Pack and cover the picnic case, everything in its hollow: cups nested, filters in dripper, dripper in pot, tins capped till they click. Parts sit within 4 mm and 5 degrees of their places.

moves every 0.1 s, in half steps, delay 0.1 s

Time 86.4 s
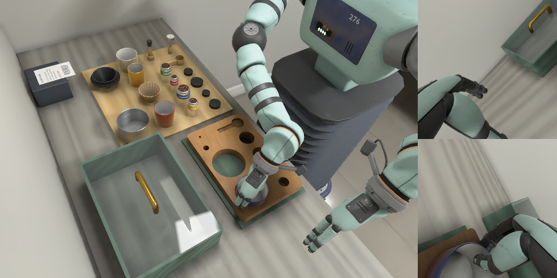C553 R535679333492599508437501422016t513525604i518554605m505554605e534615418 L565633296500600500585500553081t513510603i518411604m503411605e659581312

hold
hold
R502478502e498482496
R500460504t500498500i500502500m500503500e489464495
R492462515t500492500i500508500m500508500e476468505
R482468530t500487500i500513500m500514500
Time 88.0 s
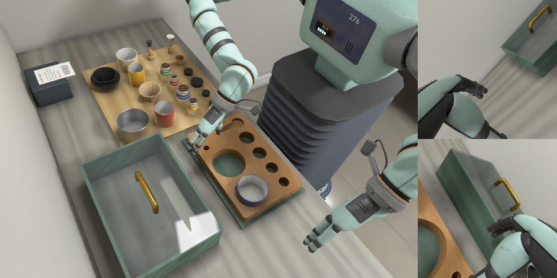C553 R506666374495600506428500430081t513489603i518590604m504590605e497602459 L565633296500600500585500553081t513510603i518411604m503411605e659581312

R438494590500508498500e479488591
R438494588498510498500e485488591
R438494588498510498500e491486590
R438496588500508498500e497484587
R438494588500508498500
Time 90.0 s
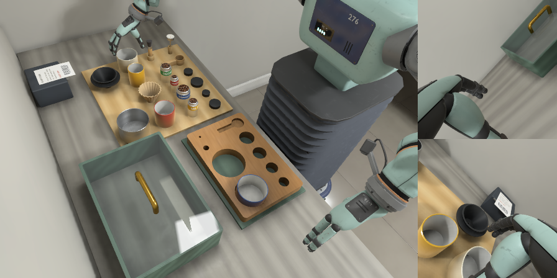C553 R437666469501600499411500454081t513489603i518590604m504590605e507588524 L565633297500600500585500553081t513510603i518411604m503411605e659581312

R492510515e495504493
Re495504495
hold
R502496502
hold
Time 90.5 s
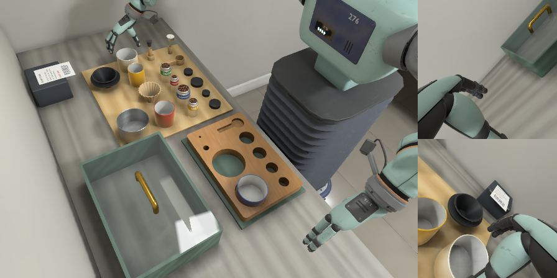C553 R435668472500600499411500454081t513489603i518590604m504590605e507588523 L565633297500600500585500553081t513510603i518411604m503411605e659581312

R502498500e503520506
Re505534511
Re508540513
Re510546515
Re509548511
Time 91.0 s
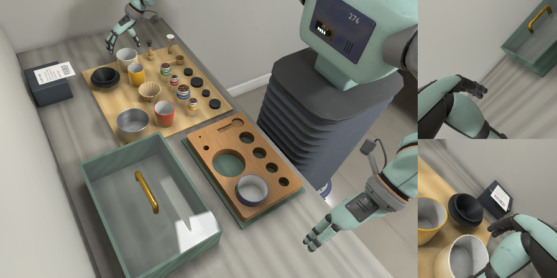C553 R435668472500600499411500454081t513489603i518590604m504590605e509596527 L565633297500600500585500553081t513510603i518411604m503411605e659581312

Re511552511
Re513554508
R502498500e512562503
Re514568498
Re515576492
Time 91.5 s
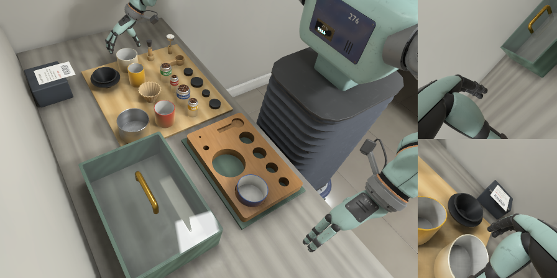C553 R436668472500600499411500454081t513489603i518590604m504590605e513612529 L565633297500600500585500553081t513510603i518411604m503411605e659581312

Re516580484
Re517582474
R502496500e518584464
Re516582452
Re515578442
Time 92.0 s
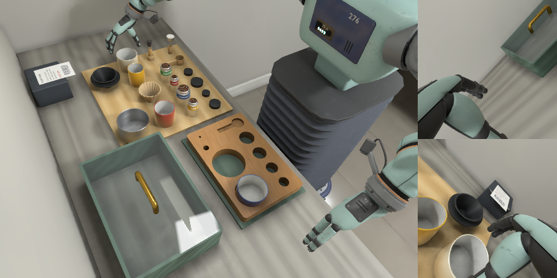C553 R436668472500600499411500454081t513489603i518590604m504590605e518635522 L565633297500600500585500553081t513510603i518411604m503411605e659581312

Re512568434
R500496498e506542451
hold
hold
R502496500
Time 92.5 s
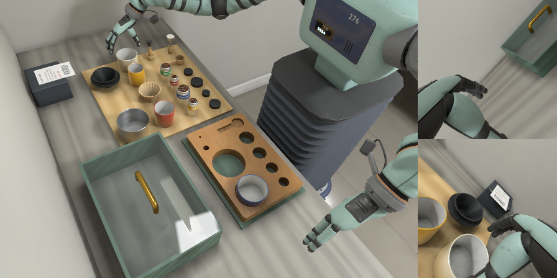C553 R436669472500600499411500454081t513489603i518590604m504590605e520644513 L565633297500600500585500553081t513510603i518411604m503411605e659581312

hold
R502502500
R504516498502502502500
R505526495t500510501i500498501m500496500
R504524498i500497501
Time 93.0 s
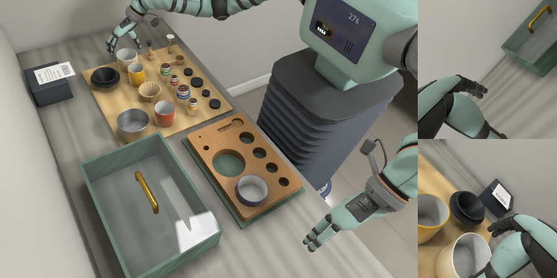C553 R436672472500600500411500455081t513491603i518590604m504589605e521646512 L565633297500600500585500553081t513510603i518411604m503411605e659581312

R502516500t500509501m500494500
R502508502t500503501i500498501m500494501
Ri500496501m500494501
Ri500493500m500499500
Ri500494500
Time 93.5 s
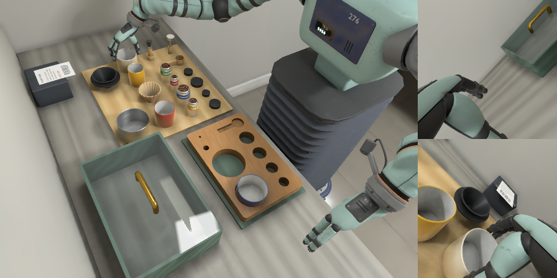C553 R436675472500600500411500455073t513498605i518583605m504582605e522647512 L565633297500600500585500553081t513510603i518411604m503411605e659581312

Rt500499500
Rt500506501i500498501m500498500
Rt500514501i499494502m500496500
Rt500519501i499490502m500494500
hold
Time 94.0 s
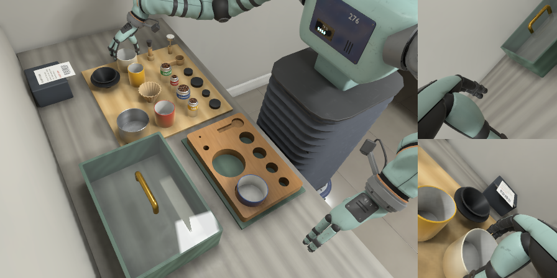C553 R436675472500600500411500455069t513500605i518581606m504582605e522647512 L565633297500600500585500553081t513510603i518411604m503411605e659581312

Ri500489501m500493500
hold
Rt501516500
R502494502
R502486502
R502482500
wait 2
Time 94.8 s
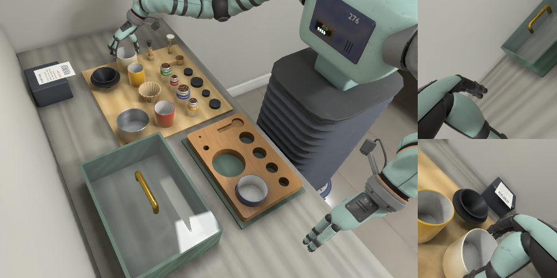C553 R436673471500600500411500455069t513500605i518581606m504582605e522646512 L565633297500600500585500553081t513510603i518411604m503411605e659581312

hold
R502472502
R502446500
R509430491
R520424479
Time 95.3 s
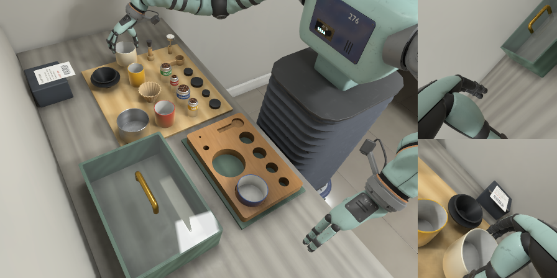C553 R437664471499600500411499455069t513500605i518581606m504581605e519643513 L565633297500600500585500553081t513510603i518411604m503411605e659581312

R532430464500498500500e485488492
R546440446500494498500
R556452431500490498500
R563466424500488500500
R567476419500486500500
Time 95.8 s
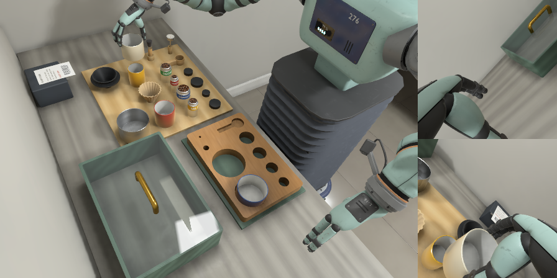C553 R450649455499600501414500450069t513500605i518581606m504581605e516641511 L565633297500600500585500553081t513510603i518411604m503411605e659581312

R568484417498484498500e492508469
R568492417498484498500e493512463
R568496417500486498500e493512461
R569498419500486498500e495512456
R569500419498484498500
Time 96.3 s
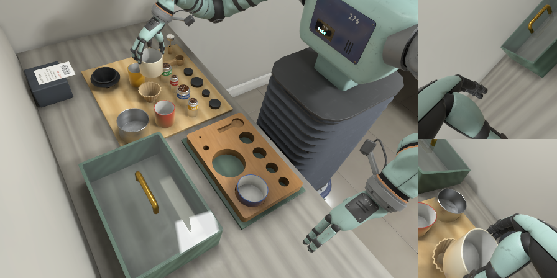C553 R468648432499600501421500438069t513500605i518581606m504581605e515644501 L565633297500600500585500553081t513510603i518411604m503411605e659581312

R569502419498484498500
R569502419500486498500
R567500419498486500500e498512438
R567500419498484500500e504514433
R569502419498484498500
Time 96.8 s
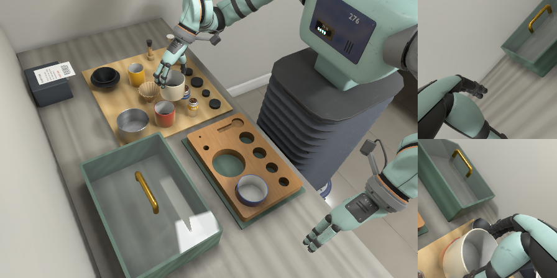C553 R487649408499600500431500427069t513500605i518581606m504581605e514647486 L565633297500600500585500553081t513510603i518411604m503411605e659581312

R567502421500486498500
R567502421500486500500
R567500421498486500500
R567500421498486498500
R567500421498486498500e522500429
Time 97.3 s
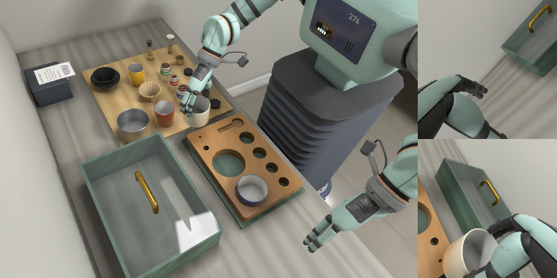C553 R506651385500600501442500419069t513500605i518581606m504581605e516646467 L565633296500600500585500553081t513510603i518411604m503411605e659581312

R567502421498486500500
R567502421498484500500
R569502421498484500500e499468442
R567504421498486498500e481444446
R565506422498486498500e481434444
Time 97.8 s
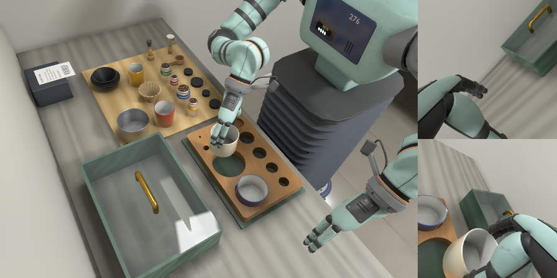C553 R525653362500600501454500411069t513500605i518581606m504581605e518639448 L565633296500600500585500553081t513510603i518411604m503411605e659581312

R563508424498486498500e493436440
R561512426498490498500e517458438
R558516432e537480439
R543520452
R525520473
